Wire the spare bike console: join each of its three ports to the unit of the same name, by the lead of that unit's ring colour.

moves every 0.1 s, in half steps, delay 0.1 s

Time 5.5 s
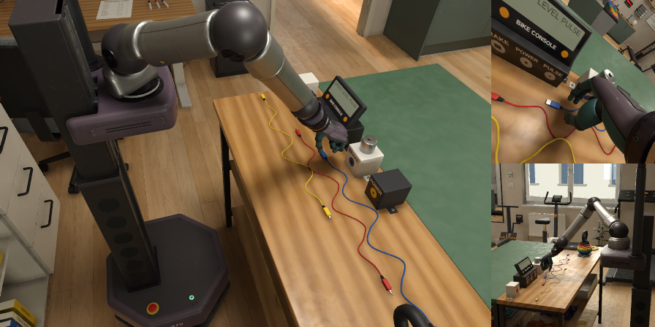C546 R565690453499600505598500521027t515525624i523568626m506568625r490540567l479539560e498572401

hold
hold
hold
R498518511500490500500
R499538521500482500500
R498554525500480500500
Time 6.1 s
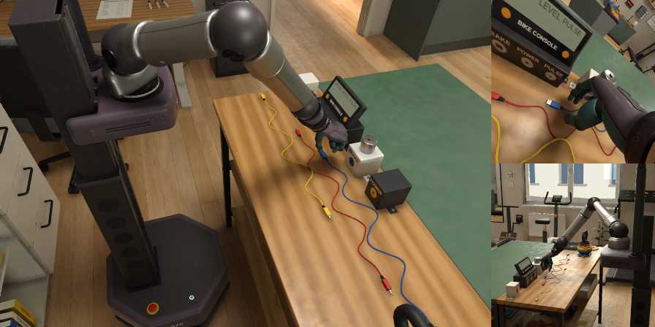C546 R565692454499600505597500526027t515525624i523568626m506568625r490540567l479539560e499574402

R498558522500484500500
R499548513
R497536508
R498522503
R497510501
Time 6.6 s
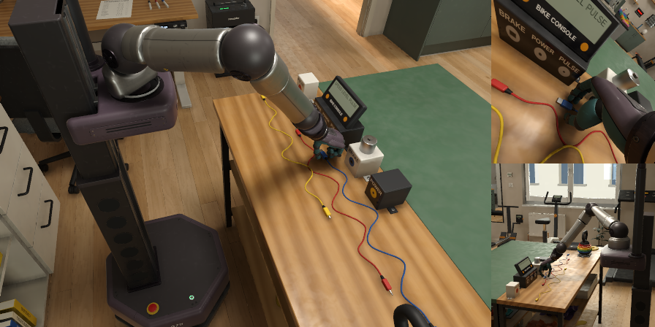C546 R566702457498600505595500532027t515525624i523568626m506568625r490540567l479539560e502583401

hold
hold
Rt500505500i500494500m500495500
hold
Ri500494499m500495500
Rt500504500i500493499m500495500
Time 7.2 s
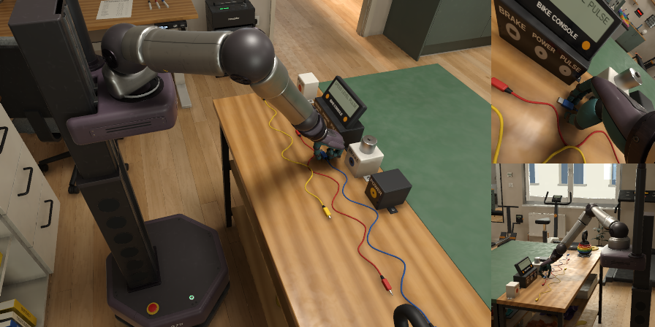C546 R566702457498600505595500532018t515530624i523562626m506563625r490540567l479539560e502584401

hold
Rt500504500i500496500m500496500
Rt500499500i500501500m500495500
Rt500501500i500499500m501500500
Rt501510497i499495498m500497498r500500498l500500499
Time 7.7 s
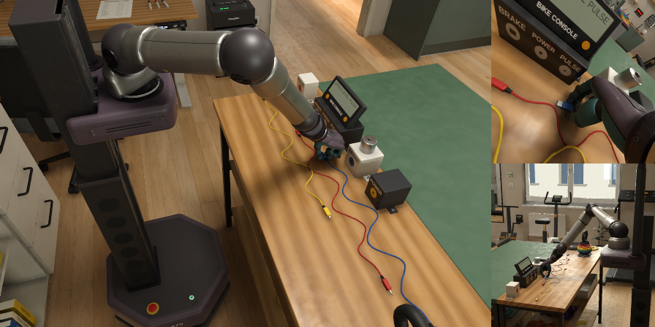C546 R566702457498600505595500532014t515530625i524559625m506559625r490540567l479539560e502583401

Rt502520494i498491497m500494497r500500497l501500497
Rt502524491i498489496m499491496r500500497
Rt502516495i499492497m499494497r500500497l501501497
Rt502514495r500500497l501500497
Rr500500497l500500498
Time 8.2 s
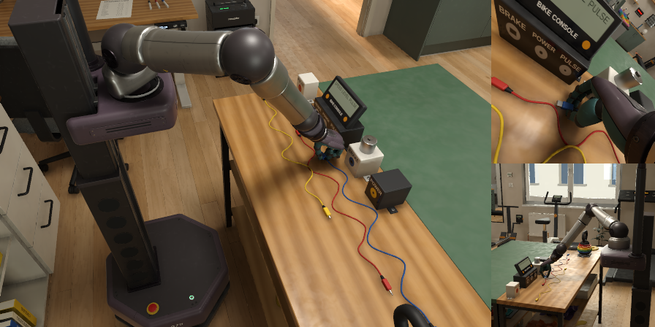C546 R566702457498600505595500532009t515534624i524558625m506558624r490540562l479540556e502584401

Rr500500497l500500498
hold
Rm500495498r500501497l500501498
hold
hold
R493470507500502500500r499501499l500501498
